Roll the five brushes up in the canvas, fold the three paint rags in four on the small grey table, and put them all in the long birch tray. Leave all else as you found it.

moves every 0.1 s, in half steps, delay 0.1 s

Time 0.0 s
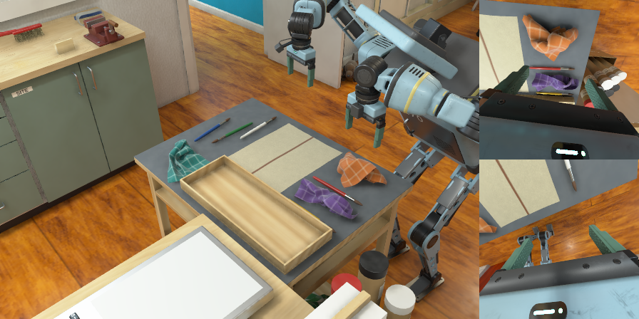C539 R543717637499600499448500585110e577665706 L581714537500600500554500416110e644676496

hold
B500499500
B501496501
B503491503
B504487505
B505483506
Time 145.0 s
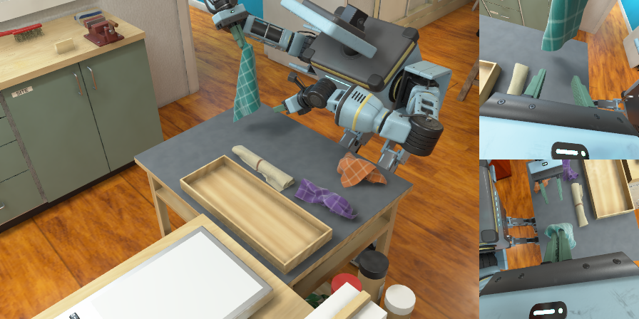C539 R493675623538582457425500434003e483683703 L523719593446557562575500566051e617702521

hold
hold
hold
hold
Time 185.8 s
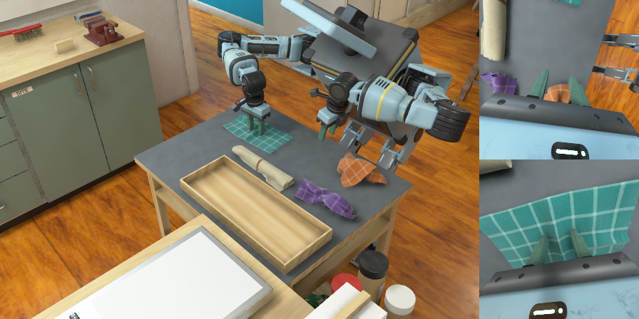C539 R500762620500600500429500570043e476706693 L559736571483597520575500566039e633691520

R500502500500500500497
hold
R500500500500500500497
Re503492501
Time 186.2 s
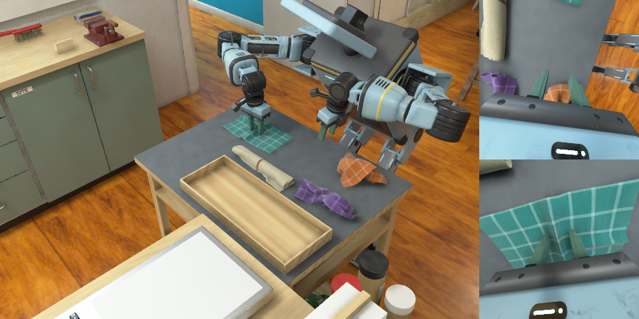C539 R500762620500600500429500570038e476706693 L559736571483597520575500566039e633691520

R500502500500500500497
hold
R500502500499500498497
hold
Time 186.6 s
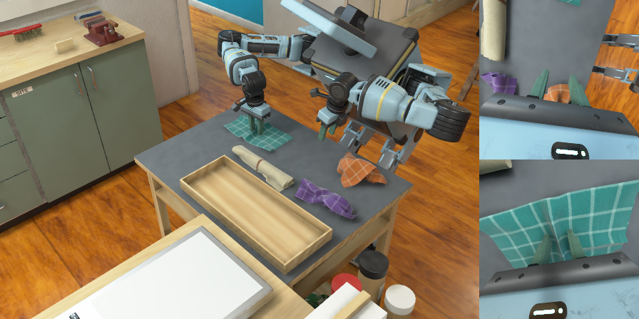C539 R500762620500600500429500570032e476705693 L559736571483597520575500566039e633691520

R500500500500500500497
hold
R500502500500500500497
hold
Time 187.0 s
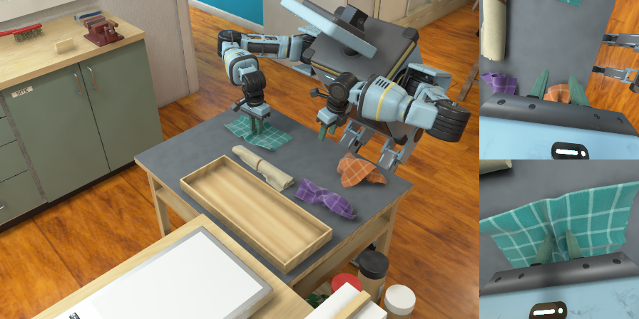C539 R500762620500600500429500570026e476705693 L559736571483597520575500566039e633691520

R500500500500500500497
hold
R500502500500500500497
hold
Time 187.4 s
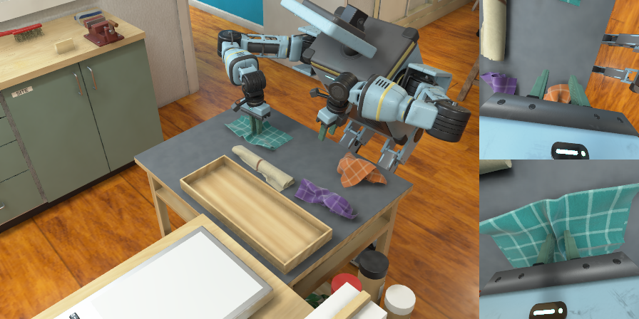C539 R500762620500600500429500570020e476705693 L559736571483597520575500566039e633691520

R500500500500500500497
hold
R499502498500500500497
hold
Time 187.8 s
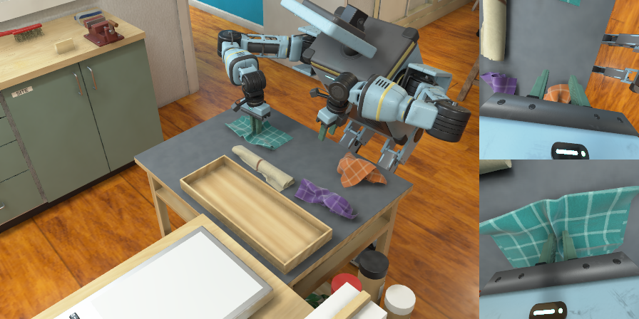C539 R500762620500600500429500570012e476705693 L559736571483597520575500566039e633691520

R500500500500500500497
hold
R500502500500500500497
hold
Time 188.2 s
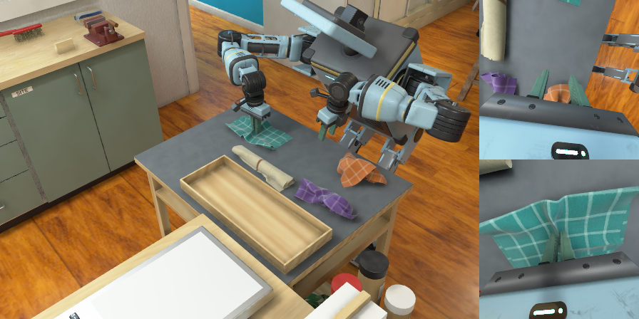C539 R500762620500600500429500570008e476705693 L559736571483597520575500566039e633691520

hold
hold
hold
R500502500500500500507
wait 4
